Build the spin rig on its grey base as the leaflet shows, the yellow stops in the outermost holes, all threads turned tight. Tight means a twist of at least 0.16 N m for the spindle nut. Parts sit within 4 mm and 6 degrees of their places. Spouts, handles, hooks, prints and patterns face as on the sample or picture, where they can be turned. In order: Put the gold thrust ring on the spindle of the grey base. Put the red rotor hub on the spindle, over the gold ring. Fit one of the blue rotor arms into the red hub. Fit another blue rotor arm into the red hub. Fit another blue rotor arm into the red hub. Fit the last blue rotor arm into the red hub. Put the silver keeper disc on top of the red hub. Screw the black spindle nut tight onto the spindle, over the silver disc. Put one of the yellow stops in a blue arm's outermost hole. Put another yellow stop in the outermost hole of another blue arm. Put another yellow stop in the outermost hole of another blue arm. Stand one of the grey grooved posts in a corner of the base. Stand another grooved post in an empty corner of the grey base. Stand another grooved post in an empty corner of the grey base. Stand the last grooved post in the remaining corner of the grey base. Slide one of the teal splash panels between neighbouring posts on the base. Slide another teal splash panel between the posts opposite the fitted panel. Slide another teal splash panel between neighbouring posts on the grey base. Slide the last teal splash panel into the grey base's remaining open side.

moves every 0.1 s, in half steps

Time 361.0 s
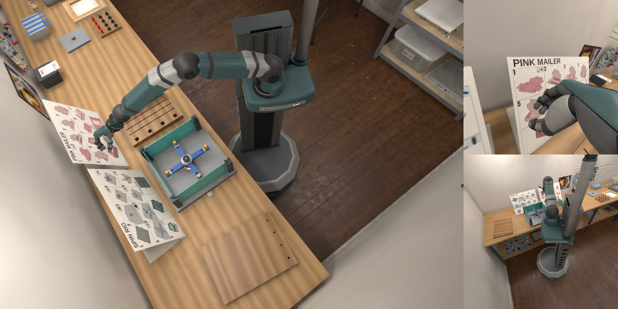C565 R338775390486588455404499529020t515529625i524564626m506564625e449690429

hold
hold
hold
R503502520498504501500 B500500500
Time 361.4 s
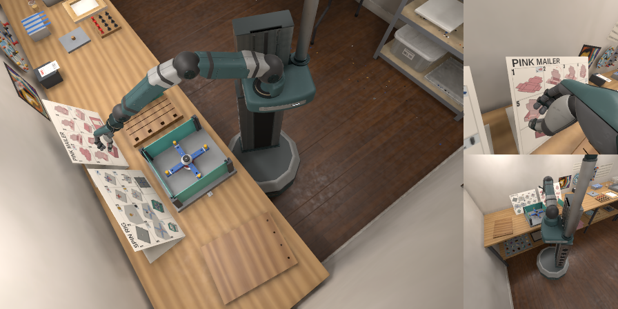C565 R338775391486588455404499529020t515529625i524564626m506564625e449690429

R508504544496510501500
R513508571493516504500
R517512595491520505500
R520512611489524505500
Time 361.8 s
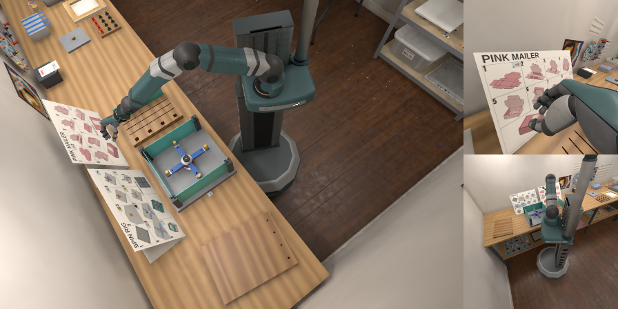C565 R340777405479586453408499539020t515529625i524564626m506564625e450685435

R519514617489526507500
R519516617489526507500
R520514619489528507500
R520514619489528507500
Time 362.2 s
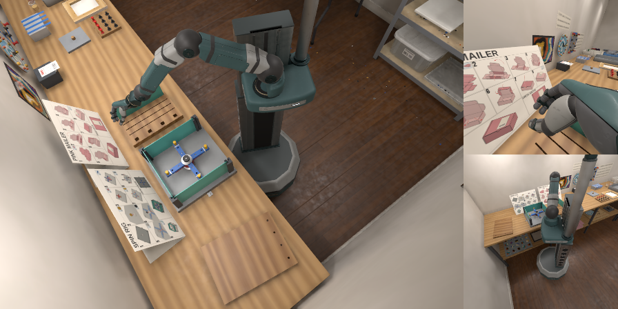C565 R343780430464580451418498557020t515529625i524564626m506564625e452680445

R520514619489526507500
R520516619489526507500
R519516617490526509500
R520514613490526509500
